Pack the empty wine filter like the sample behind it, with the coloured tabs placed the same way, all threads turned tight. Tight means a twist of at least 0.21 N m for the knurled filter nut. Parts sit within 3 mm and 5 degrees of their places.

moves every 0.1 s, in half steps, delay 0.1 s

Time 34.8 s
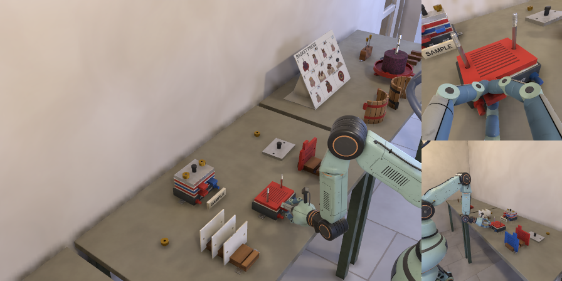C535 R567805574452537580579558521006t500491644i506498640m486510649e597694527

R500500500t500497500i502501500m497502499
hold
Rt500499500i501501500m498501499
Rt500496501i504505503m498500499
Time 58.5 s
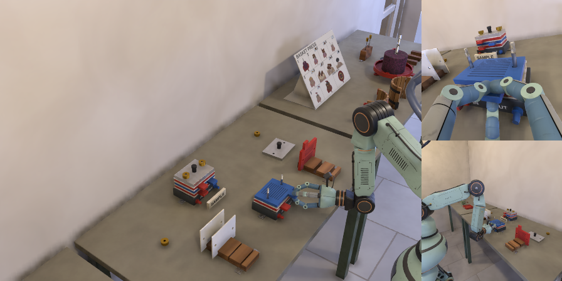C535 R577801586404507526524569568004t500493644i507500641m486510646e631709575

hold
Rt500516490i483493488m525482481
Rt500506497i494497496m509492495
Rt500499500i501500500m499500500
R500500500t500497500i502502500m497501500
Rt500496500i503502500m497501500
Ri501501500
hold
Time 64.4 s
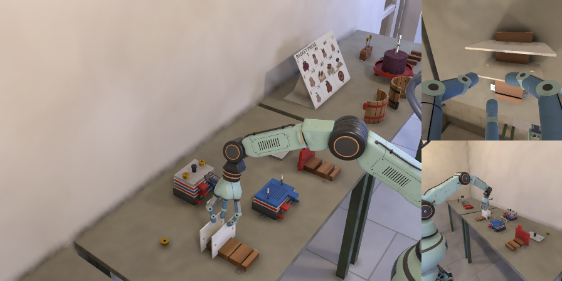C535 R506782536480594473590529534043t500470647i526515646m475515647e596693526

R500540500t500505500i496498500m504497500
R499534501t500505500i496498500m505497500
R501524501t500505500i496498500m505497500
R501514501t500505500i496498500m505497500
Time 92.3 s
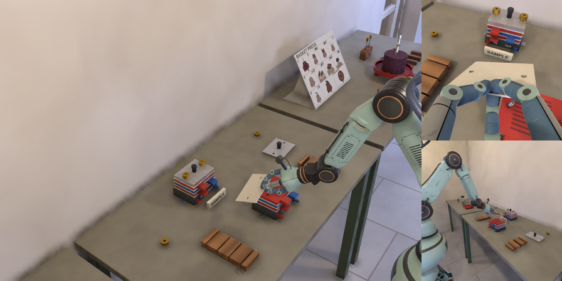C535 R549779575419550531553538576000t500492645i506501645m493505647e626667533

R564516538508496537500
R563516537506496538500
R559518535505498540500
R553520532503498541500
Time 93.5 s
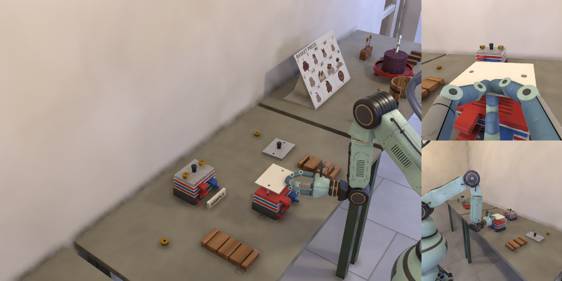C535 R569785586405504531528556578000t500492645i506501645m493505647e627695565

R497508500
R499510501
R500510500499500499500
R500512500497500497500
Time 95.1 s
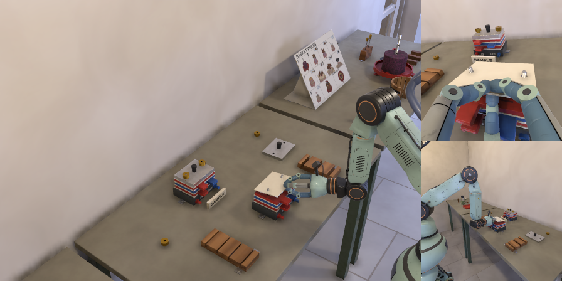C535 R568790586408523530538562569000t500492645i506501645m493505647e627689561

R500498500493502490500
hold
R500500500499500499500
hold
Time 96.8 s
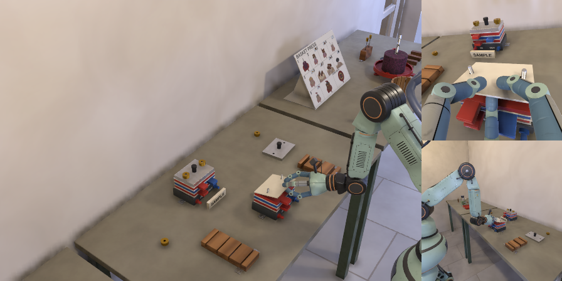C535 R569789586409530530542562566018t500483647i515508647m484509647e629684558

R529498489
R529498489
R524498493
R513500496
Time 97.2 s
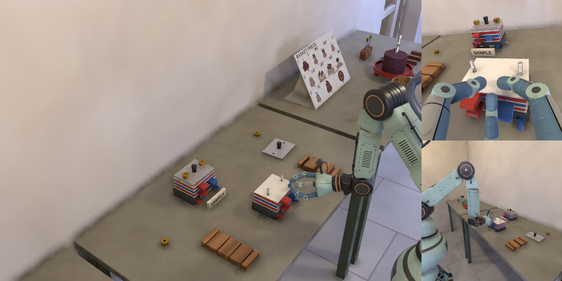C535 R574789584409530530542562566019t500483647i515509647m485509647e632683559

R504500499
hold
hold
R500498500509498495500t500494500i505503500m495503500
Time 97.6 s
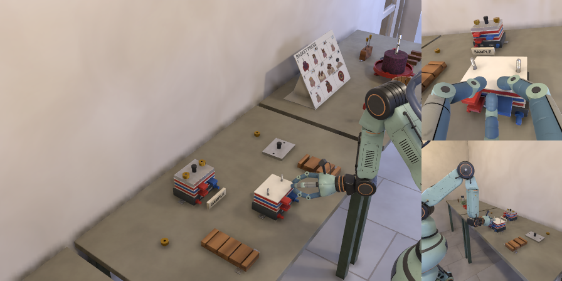C535 R576789583409530530542562566019t500483647i515509647m485509647e633683559

R503494500516496488500t500484500i514508500m487508500
R506488497524494479500
R509484497533492474500
R510484499537490470500
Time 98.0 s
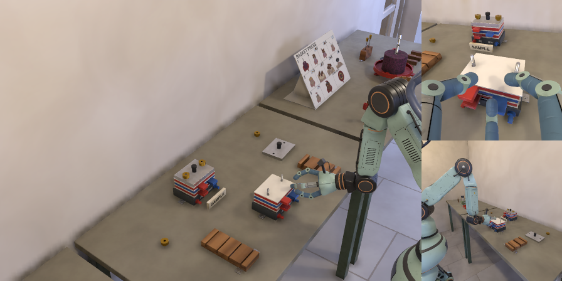C535 R577787583412536531546547576046t500468647i526515647m474515647e634679556

R510484496537488467500
R510484496537486467500
R511484497537486467500
R513484499536486465500
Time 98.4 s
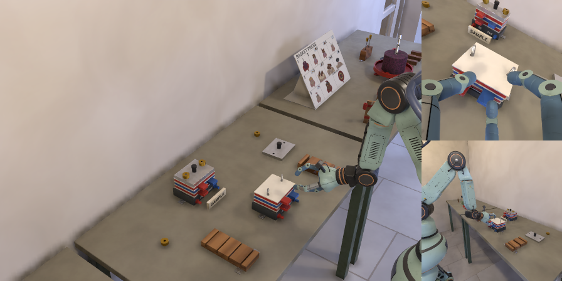C535 R580784583420548535544507590050t500467647i529517647m472517647e638668545

R513484496535484467500
R513486496533482465500
R511488497533480465500
R513486496532480464500
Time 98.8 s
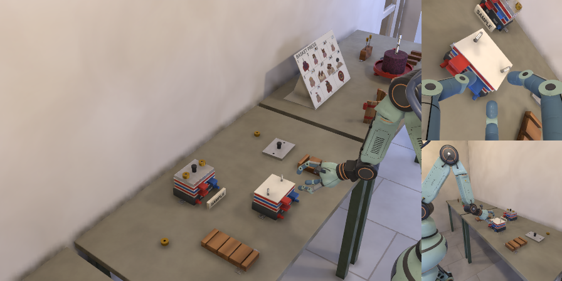C535 R582781582427557538531477592050t500467647i529517647m472517647e640663538

R513486496530480465500
R513486496529476464500
R514488497529476464500
R514486497526476464500
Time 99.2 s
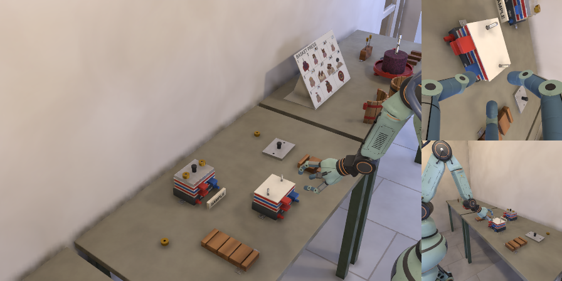C535 R586779582437566541505451587050t500467647i529517647m472517647e644657529

R513486496525474462500
R514486497523472464500
R516488496521472464500
R516488496519470462500
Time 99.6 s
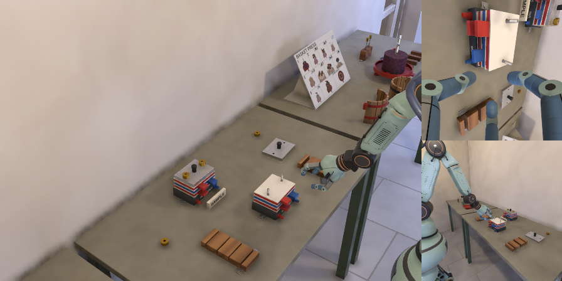C535 R590776581449575542469438572050t500467647i529517647m472517647e649653521

R514488497516468462500
R516488499516468462500
R516490496513468462500
R516490496511466462500
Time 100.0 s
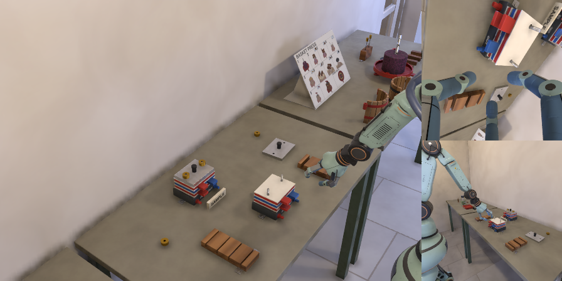C535 R593774580459582541440442556050t500467647i529517647m472517647e652651517

R516488499508464462500
R516490499504464463500
R516490499501462466500
R517492498496460467500
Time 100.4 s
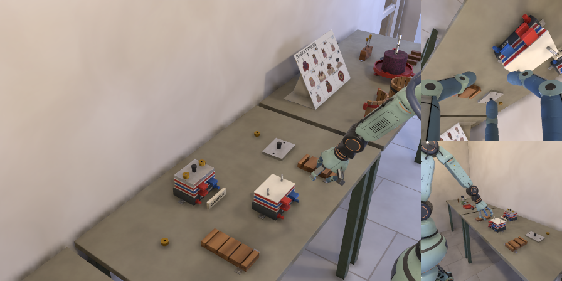C535 R597772580473589535414461533050t500467647i529517647m472517647e653651515

R517492498494460467500
R516492499492458469500
R516494499489458471500
R516496499486456474500
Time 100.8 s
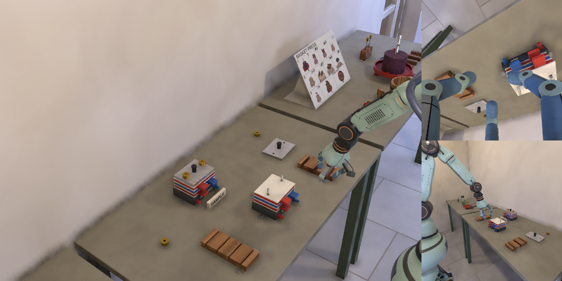C535 R601770579485596524401483505050t500467647i529517647m472517647e653651515

R514498500483458477500
R514502500481460480500
R511504500479462481500
R508506500482470487500
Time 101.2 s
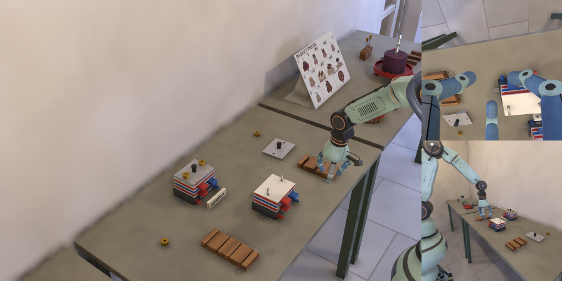C535 R605770578498600506404499471050t500467647i529517647m472517647e649653521

R504504501487480493500
R503502500494490497500
hold
hold
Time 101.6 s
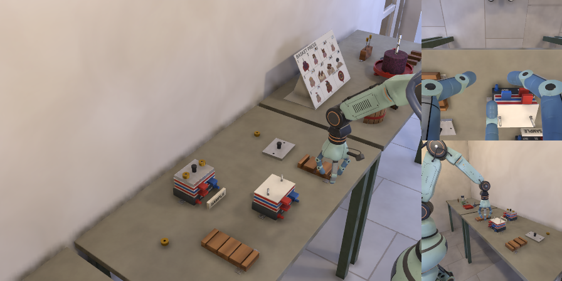C535 R606771578501600500407500463050t500467647i529517647m472517647e648654524

hold
B501500500
B508502500
B520504500
R494502503 B534507500
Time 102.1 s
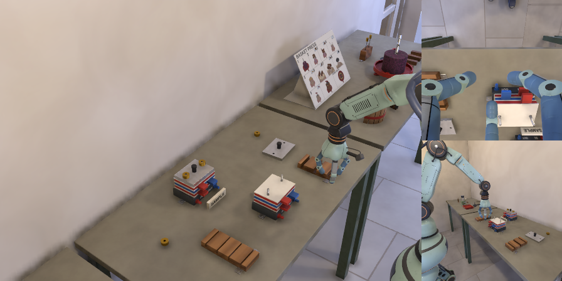C535 R604770579500600500407500463050t500467647i529517647m472517647e647654524

B545510500
B554512500
B558512500
B558512500
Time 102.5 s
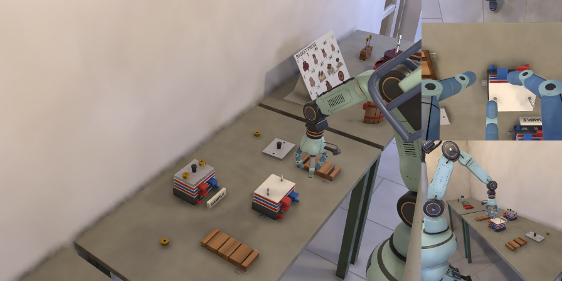C535 R585771588500600500407500463050t500467647i529517647m472517647e630654533

B554512500
B548511499
B537508499
B524505500
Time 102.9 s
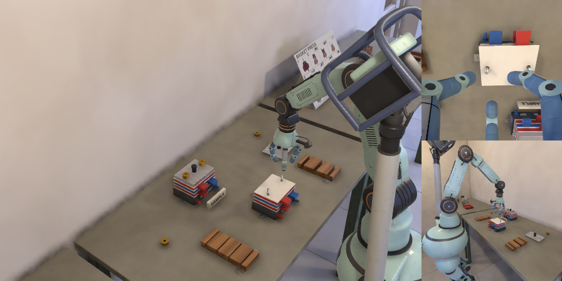C535 R563771599501600500407501463050t500467647i529517647m472517647e608654544

B510502501
hold
hold
hold
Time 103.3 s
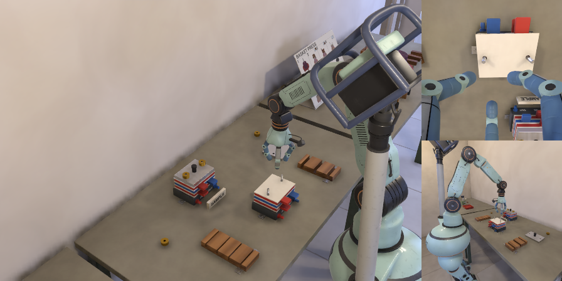C535 R561771600501600500407500463050t500467647i529517647m472517647e602654546

hold
hold
hold
hold
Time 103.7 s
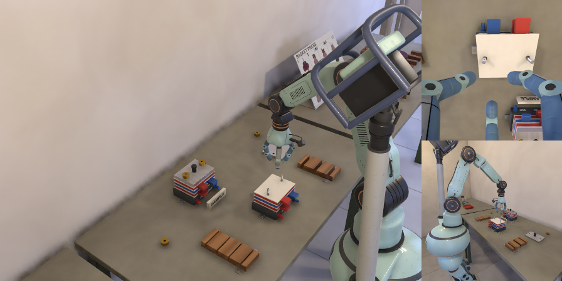C535 R560771601501600500407500463050t500467647i529517647m472517647e602654546

R502494517
R506492541
R511502570499502499500
R515514594497504497500
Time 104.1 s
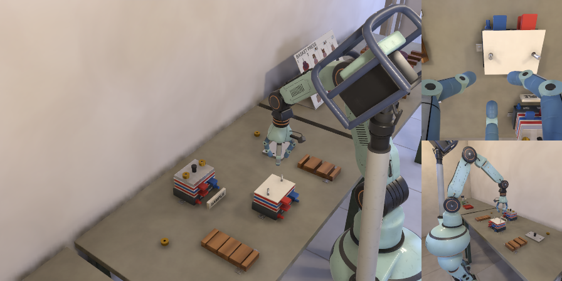C535 R561770607501600500407500463050t500467647i529517647m472517647e602655548

R518526611496504496500
R519536618496502496500
R520542619
R520544619497500500500
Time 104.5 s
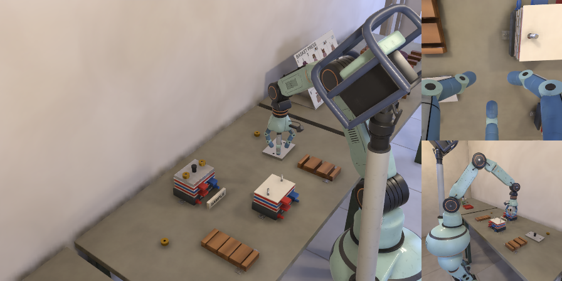C535 R565776631503600496406502465050t500467647i529517647m472517647e597664565

R520546616
R520550616501498501500
R519550615504496501500
R519552615506494503500
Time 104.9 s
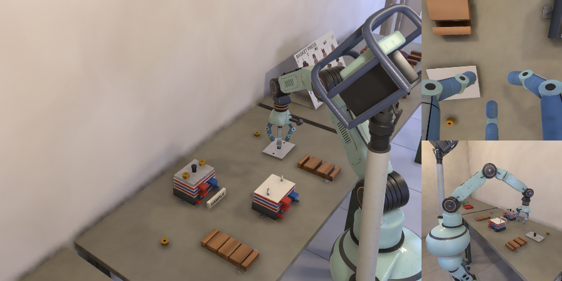C535 R569787656503600494407500464050t500467647i529517647m472517647e596681585

R516550606508494503500
R514546592508494503500
R510534568507494502500
R506522544506494503500
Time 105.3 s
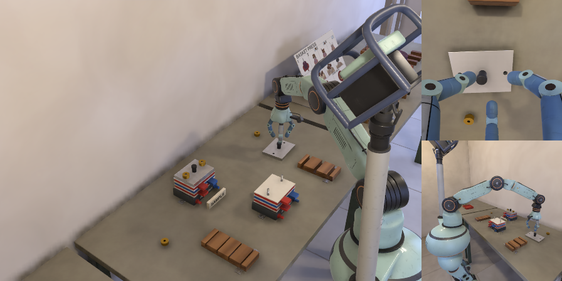C535 R573798679501600498409500459050t500467647i529517647m472517647e597706601

R502510520
R501504507
hold
hold
hold
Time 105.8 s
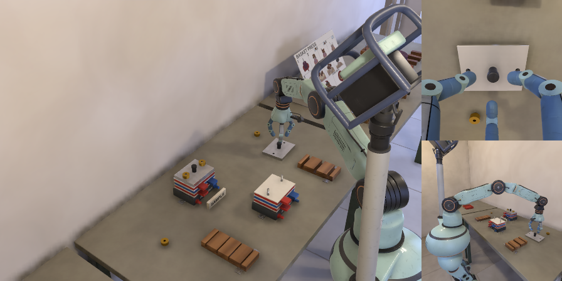C535 R574799682500600499409500458050t500467647i529517647m472517647e598709603

hold
hold
R500500497
hold
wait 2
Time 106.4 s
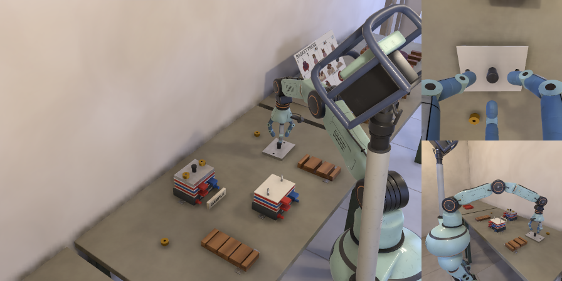C535 R574799681500600499409500458050t500467647i529517647m472517647e598709603

R500520500t500505500i496497500m505497500
R499538499
R499544499t500505500i496498500m505497500
R499538499t500505500i495498500m505497500
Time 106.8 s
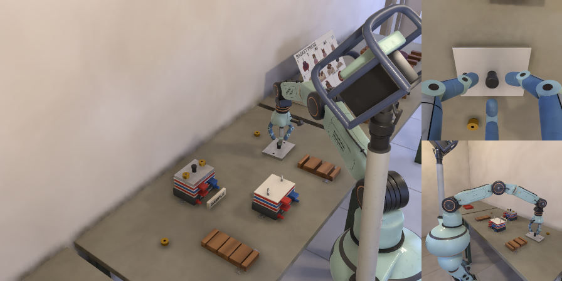C535 R574804681500600499409500458042t500471647i526514647m476514647e598710603

R500526500t500505500i496498500m505497500
R500516500t500505500i496497500m505497500
Rt500505500i496497500m505497500
Rt500505500i496498500m505497500
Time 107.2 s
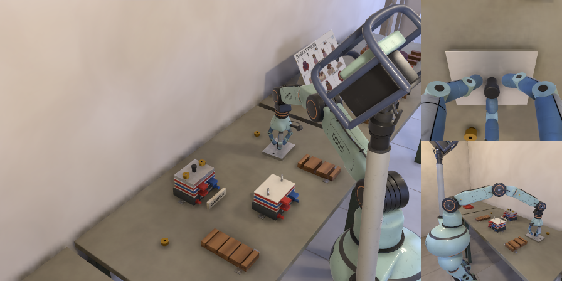C535 R573809681500600499409500458030t500477647i521512647m481511647e597714604

Rt500505500i495498500m505497500
Rt500505500i495498500m505497500
R500500500t500505500i495497500m501499499
Rt500500499i495497500
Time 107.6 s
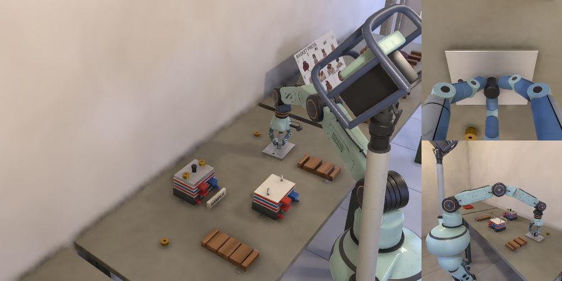C535 R573809681500600499409500458019t500483647i516509647m485509648e597714604

Rt500505498i494496497m509495496
Rt500516492i482490488m522487487
Rt500522488i476486482m528483481
hold
Rt500519489i478487485m524485483
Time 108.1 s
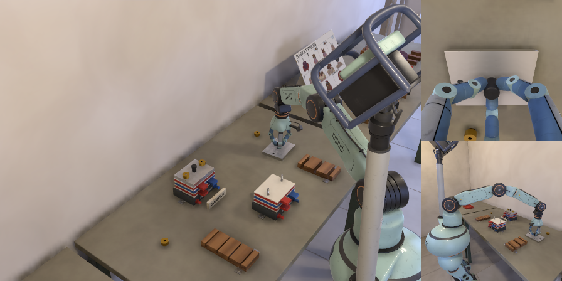C535 R573810681500600499409500458013t500485646i512507646m488508646e597714604

hold
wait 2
R500496500
R500494500
hold
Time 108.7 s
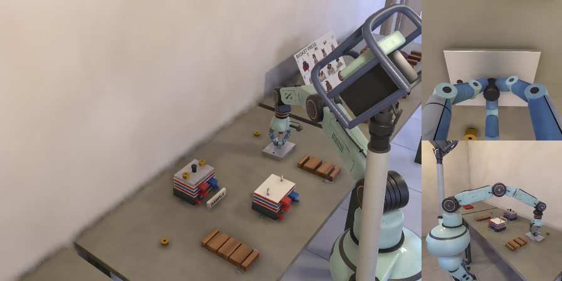C535 R573810681500600499409500458012t500486646i512507645m488507646e597714604

hold
hold
R500478497
R499458490
R494442462499504499500
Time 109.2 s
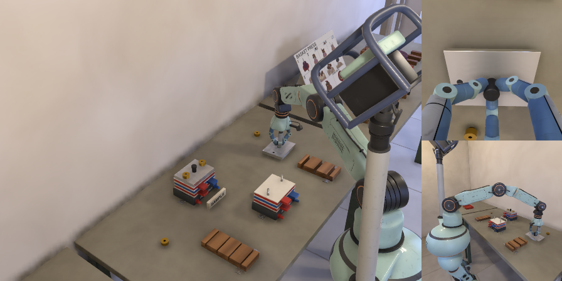C535 R573808681500600499409500458012t500486646i512507645m488507646e597713604

R489434430497508497500t500521488i476486483m526483481
R483434405496508499500t500524485i473484479m529481477
R480440389494508497500t500526484i471483476m531480474
R480446384496506496500t500526483
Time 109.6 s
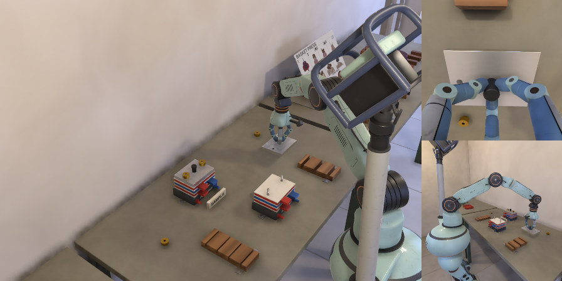C535 R571795668501600498407500462012t500486646i512507645m488507646e596694595

R478448382497504497500
R480450381
R480452381500502500500
R480456378
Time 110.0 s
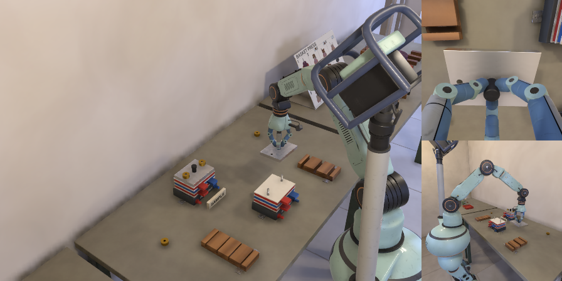C535 R566783639503600497406501466011t500487645i511507645m488507646e596670572

R478460377501500501500
R478464377501498501500
R480470375503496503500
R480484384501496504500
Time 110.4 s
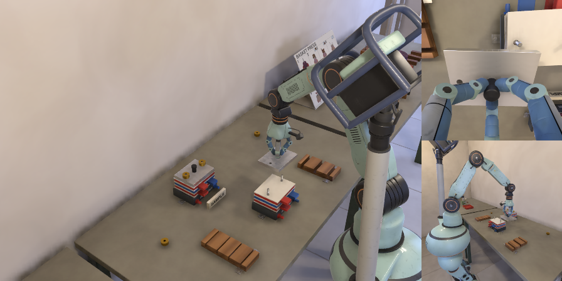C535 R562776616502600500406501466011t500487645i511507645m488507646e598660557

R481496396500496503500
R486508425497496500500
R492514455
R496510482
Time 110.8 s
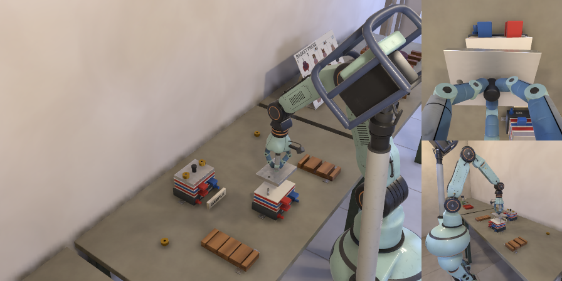C535 R558775594500600501407500463011t500487645i511507645m488507646e602654545

hold
hold
hold
R499498499499500499500
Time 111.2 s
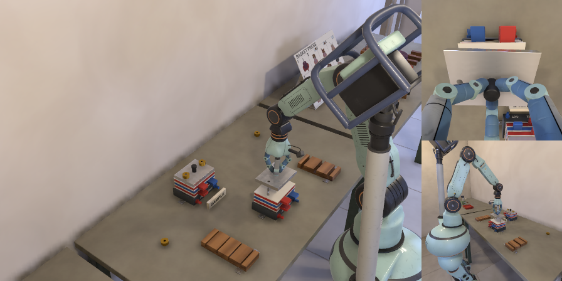C535 R558776592500600500407500463011t500487645i511507645m488507646e601654544

R499502499500498500500
R500508500503496503500
R501510501504496504500
R500510500504496504500
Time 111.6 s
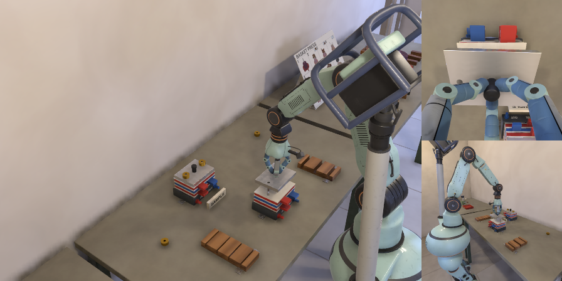C535 R558778592499600501408500461011t500487645i511507645m488507646e601654545

R501510499i472482477m530479474
R501510499
R500510500
R500512500
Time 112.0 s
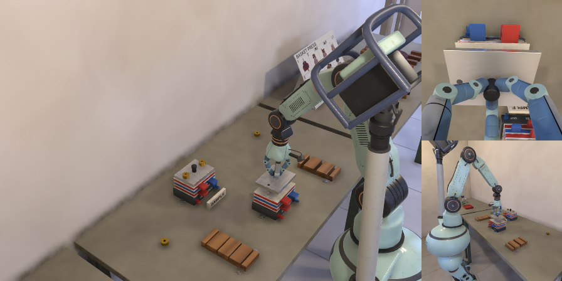C535 R558781592498600502409499460011t500486645i511507645m488507646e600655546

R500514500
R500516500
R500512500
hold
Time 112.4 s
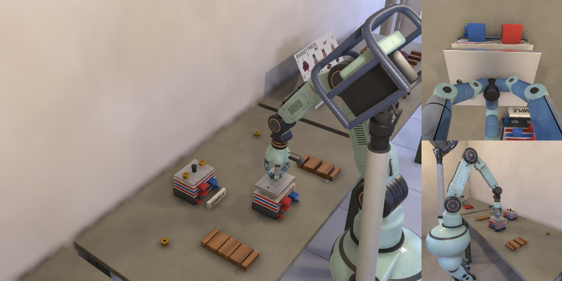C535 R558784592498600502409499460011t500486645i511507645m488507646e599656547

hold
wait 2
R500498500
R500500500
hold
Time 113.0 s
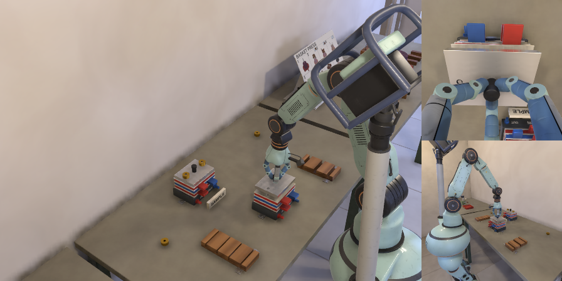C535 R558785592498600502409499460011t500486645i511507645m488507646e598656548

hold
hold
R500506500
R500514500
R501516499
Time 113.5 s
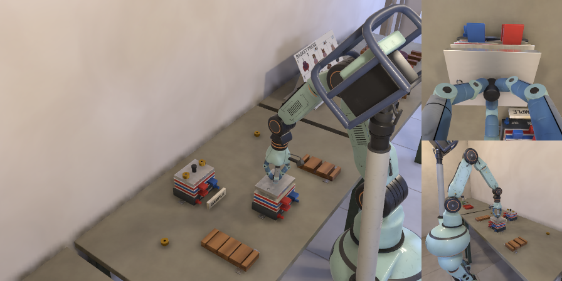C535 R558785592498600502409499460011t500486645i511507645m488507646e598656548

R501514499
hold
hold
hold
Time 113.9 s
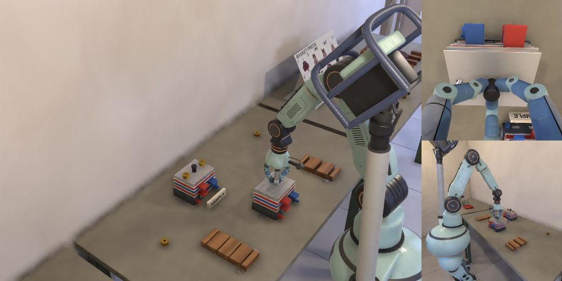C535 R558789592498600502409499460011t500487645i511507645m488507646e596657550

R500502500t500520489i478485484m524483482
Rt500507497i492495496m509494496
Rt500499500i501500500m499500500
Rt500497500i502501500m498501500
Rt500496500i504502500m496502500
Rt500490500i509505500m491505499
Ri509505501m491505500
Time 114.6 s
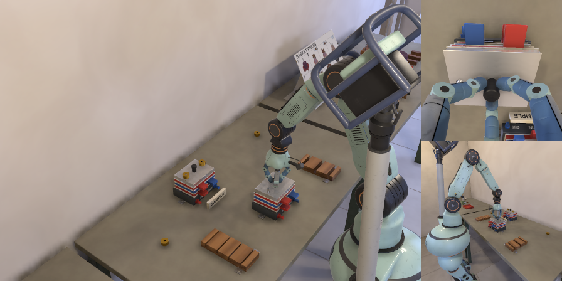C535 R558789592498600502409499460020t500482646i515509645m485509646e596658550

Ri506503501m494503500
R500496500t500498501
R500482500
R500466500
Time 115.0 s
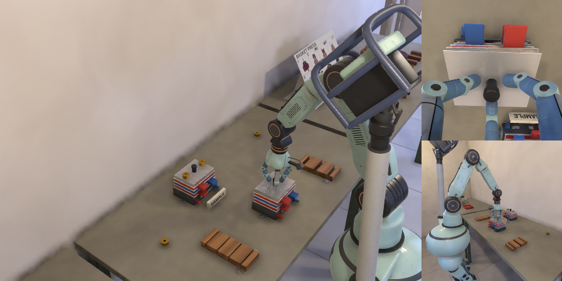C535 R558789592498600502409499460036t500474646i522513646m477513646e596657550

R500460500
R500464500
R500478500
hold
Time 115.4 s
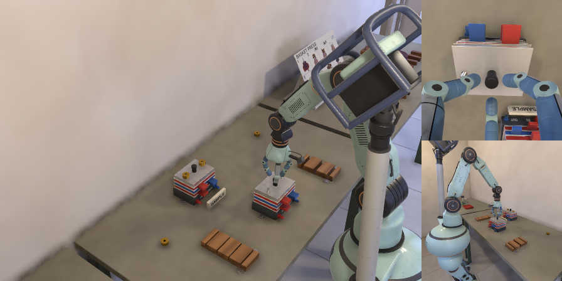C535 R558781592498600502409499460036t500474647i522513646m477513646e600655546

hold
hold
R483494491500490500500t500490500i509505500m492505500
R462490481499476499500
